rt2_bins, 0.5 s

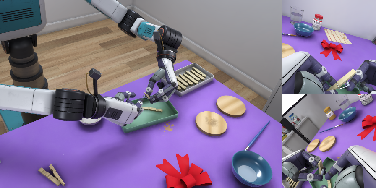R 634 151 843, -46 83 -32, 88 39 -27, 1, tips 15 34 122, 16 63 122, 6 37 87, -9 31 78, -18 32 70. L 645 201 831, 3 -83 -56, -98 -13 13, 3, tips 15 -38 123, 23 -56 122, 5 -55 122, -8 -29 64, -17 -31 56. Camera 1066 -221 1357, -56 51 -66, 61 79 9

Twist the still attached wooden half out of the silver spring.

0 124 124 135 114 63 130 246 128 128 128 128 128 128 128 128 128 128 128 128 128 128 128 124 128 123 130 174 146 255 127 128 127 128 128 128 128 128 129 128 128 128 128 128 128
